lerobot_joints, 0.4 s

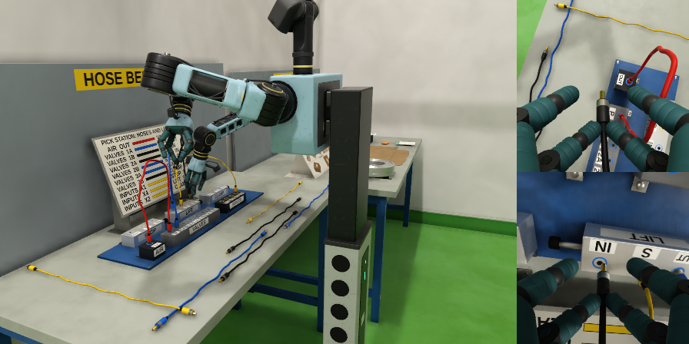R joints 77 24 -101 86 64 -64 -30, 538 -61 109, 28 5 -96, -17 98 0, 40, tips 19 -28 131, 19 28 131, -19 10 132, -19 -9 131. L joints 115 40 -112 115 102 -107 -96, 388 229 312, -13 48 -87, 97 26 0, 40, tips 19 29 131, 19 -28 131, -19 -9 131, -19 10 132. Torso joints 838. Base. Camera -376 1221 574, 42 -87 -25, -90 -43 -2
{"right_j1.pos": 77.5, "right_j2.pos": 24.2, "right_j3.pos": -101.2, "right_j4.pos": 86.3, "right_j5.pos": 63.9, "right_j6.pos": -64.1, "right_j7.pos": -29.5, "right_grip.pos": 36, "right_thumb_x.pos": 18.6, "right_thumb_y.pos": -28.4, "right_thumb_z.pos": 131.1, "right_index_x.pos": 18.6, "right_index_y.pos": 28.2, "right_index_z.pos": 131.2, "right_middle_x.pos": -18.6, "right_middle_y.pos": 9.6, "right_middle_z.pos": 131.5, "right_ring_x.pos": -18.6, "right_ring_y.pos": -9.5, "right_ring_z.pos": 131.5, "left_j1.pos": 114.8, "left_j2.pos": 40.2, "left_j3.pos": -111.7, "left_j4.pos": 114.6, "left_j5.pos": 102.0, "left_j6.pos": -107.4, "left_j7.pos": -96.0, "left_grip.pos": 36, "left_thumb_x.pos": 18.6, "left_thumb_y.pos": 28.6, "left_thumb_z.pos": 131.1, "left_index_x.pos": 18.6, "left_index_y.pos": -28.1, "left_index_z.pos": 131.1, "left_middle_x.pos": -18.6, "left_middle_y.pos": -8.8, "left_middle_z.pos": 131.4, "left_ring_x.pos": -18.6, "left_ring_y.pos": 10.2, "left_ring_z.pos": 131.7, "t1.pos": 838.5, "forward.pos": 0.0, "left.pos": 0.0, "turn_left.pos": 0.0}

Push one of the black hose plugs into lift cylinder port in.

{"right_j1.pos": 77.4, "right_j2.pos": 24.3, "right_j3.pos": -101.3, "right_j4.pos": 86.3, "right_j5.pos": 63.4, "right_j6.pos": -63.8, "right_j7.pos": -29.5, "right_grip.pos": 36, "right_thumb_x.pos": 18.6, "right_thumb_y.pos": -27.9, "right_thumb_z.pos": 131.1, "right_index_x.pos": 18.6, "right_index_y.pos": 28.2, "right_index_z.pos": 131.2, "right_middle_x.pos": -18.6, "right_middle_y.pos": -6.4, "right_middle_z.pos": 124.0, "right_ring_x.pos": -18.6, "right_ring_y.pos": 6.8, "right_ring_z.pos": 123.9, "left_j1.pos": 114.8, "left_j2.pos": 40.1, "left_j3.pos": -111.8, "left_j4.pos": 114.6, "left_j5.pos": 102.0, "left_j6.pos": -107.4, "left_j7.pos": -96.0, "left_grip.pos": 36, "left_thumb_x.pos": 18.6, "left_thumb_y.pos": 28.6, "left_thumb_z.pos": 131.1, "left_index_x.pos": 18.6, "left_index_y.pos": -27.6, "left_index_z.pos": 131.0, "left_middle_x.pos": -18.6, "left_middle_y.pos": 7.7, "left_middle_z.pos": 123.5, "left_ring_x.pos": -18.6, "left_ring_y.pos": -6.6, "left_ring_z.pos": 123.8, "t1.pos": 838.5, "forward.pos": -0.1, "left.pos": 0.0, "turn_left.pos": 0.0}
